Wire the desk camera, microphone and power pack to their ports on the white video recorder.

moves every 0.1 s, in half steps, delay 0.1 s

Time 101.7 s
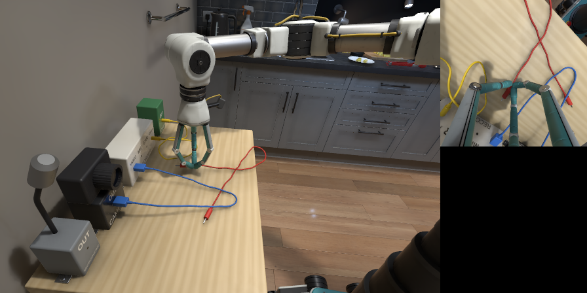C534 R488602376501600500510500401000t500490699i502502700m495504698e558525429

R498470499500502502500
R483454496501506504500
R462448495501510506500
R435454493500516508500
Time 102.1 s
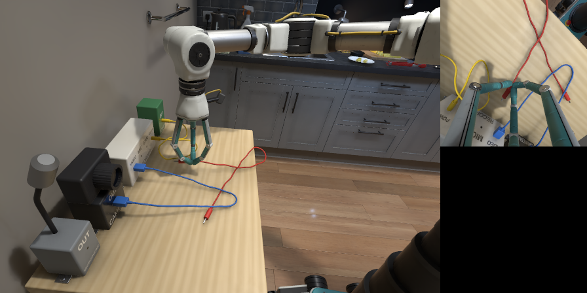C534 R486598376500600500508500400000t500490699i502502700m495504698e558524429

R418468493500520508500
R420488495500518508500
R431500496501512506500
R452510499501506504500
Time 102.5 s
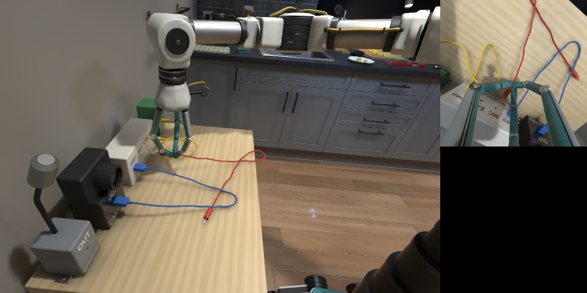C534 R473593375496600500498500400000t500490699i502502700m495504698e552521423

R469510499
R484508500
R492504500
R498500499500500502500
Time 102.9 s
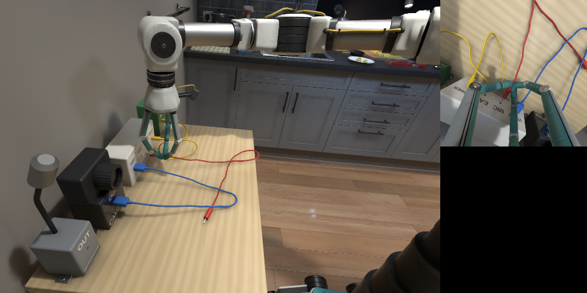C534 R467595376495600500496500400000t500490699i502502700m495504698e549521418

R500498498
hold
R501498498
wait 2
R499498496
R495498497
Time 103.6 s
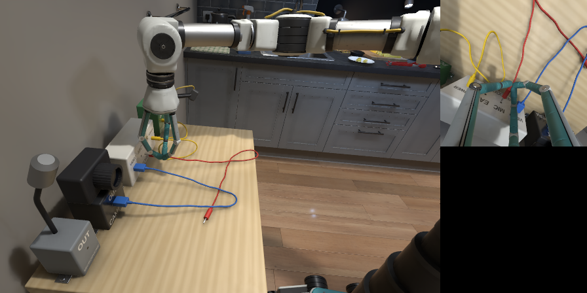C534 R466595376495600500496500400000t500490699i502502700m495504698e549521418

R493498496500502500500
R493498496
R495500495
R495502497
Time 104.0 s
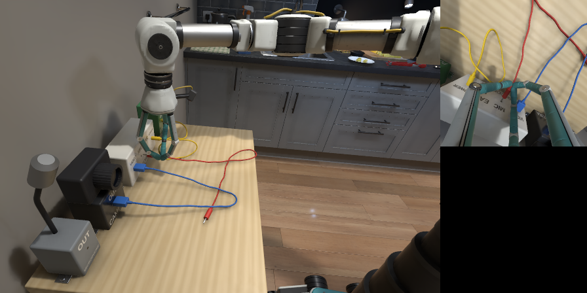C534 R465596375495600500496500400000t500490699i502502700m495504698e548521417

R495504497
R495504497
R495502497
R493498498
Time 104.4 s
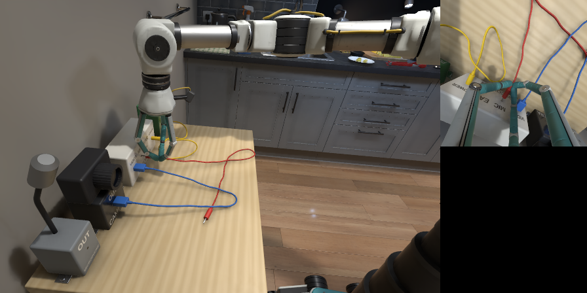C534 R464597375495600500495500400000t500490699i502502700m495504698e548522415

hold
R495494497
Rt500513495i483489491m512492494
Rt500515494i481488490m514491493
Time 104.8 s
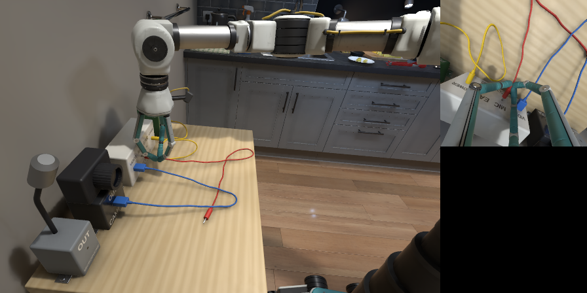C534 R463597375495600500495500400001t500490699i502502700m494504698e547522414

Rt500517494i479487489m516490493
hold
hold
R498496500501500504500t500524489i469481481m525485486
R496496501501500506500t500530486i463477476m532481481
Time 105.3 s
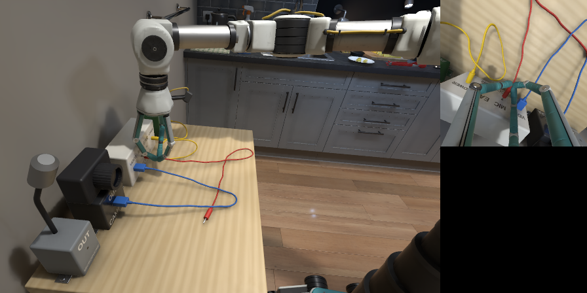C534 R463596375495600500495500400000t500490699i502502700m495504697e547522414

R494496501500500508500m532481481
R492496500500500510500t500530486i462477476
R489496498500500510500
R489496498500500510500i462477475
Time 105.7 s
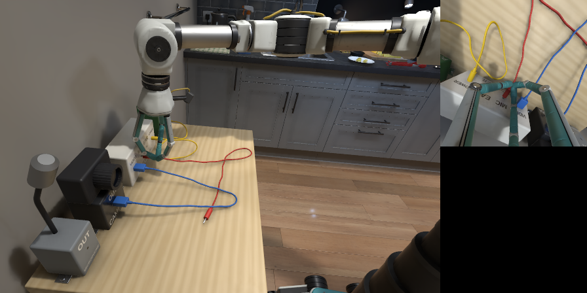C534 R462596375491600501496500400000t500491699i502502699m496503696e548522416

R490496500501500514500
R488496501500500518500
R488496501501500522500
R485494499501500520500
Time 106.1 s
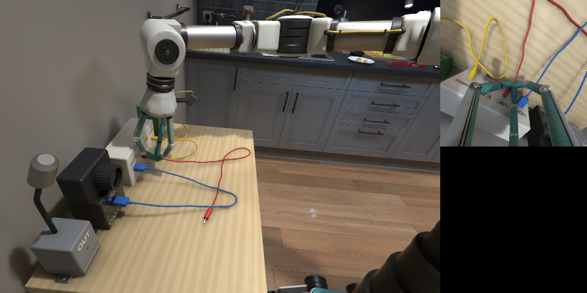C534 R461596375484599501496500400000t500491698i502502699m497503696e550522418

hold
hold
hold
hold
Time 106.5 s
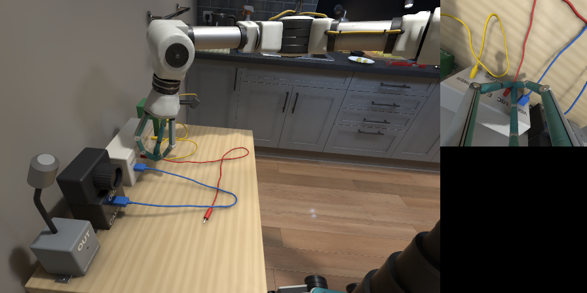C534 R460596375478598502496501400000t500491698i502502699m497503696e552523421

R495496497
R501496496
R503498495
R505498497i463478476
R503496495t500521491i473484484m522487489
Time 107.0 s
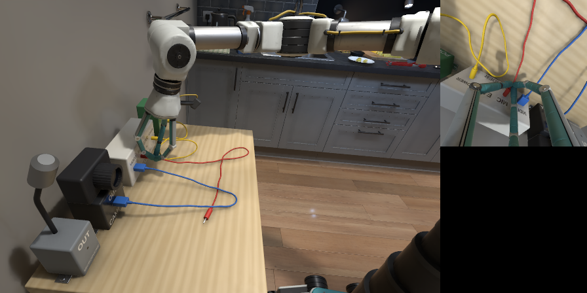C534 R461597375477597502496501400000t500491699i502502699m496503696e552523422

R501496496500500502500t500506497i495496495m504497498
Rt500494501i510505500m491504503
Rt500493501i513507500m489506503
Rt500493501i513507501
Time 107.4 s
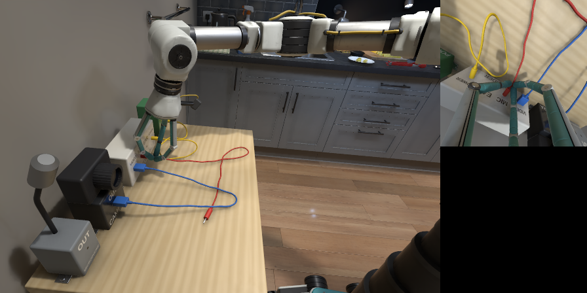C534 R461596375476597502496501400007t500487699i507504698m491505698e552523423

Rt500497501i506503501m497502501
Ri501500500
R503498497t500501500i498499500
R505498497
R507498494
R509498494
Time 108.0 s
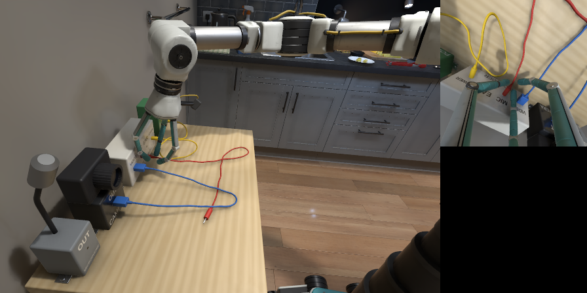C534 R461596375476597502496501400020t500483700i514508699m486508700e553523423

R511496493
R511486495
R513474495
R520462489502492500500
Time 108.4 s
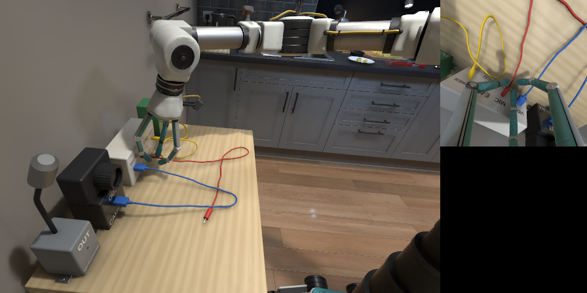C534 R462596374476597502496501400020t500483700i514508699m486508700e553523423

R530460478505480497500t500498500i502501500m498501500
R544470463508462492500
R558484449512446489500
R565494439513436487500
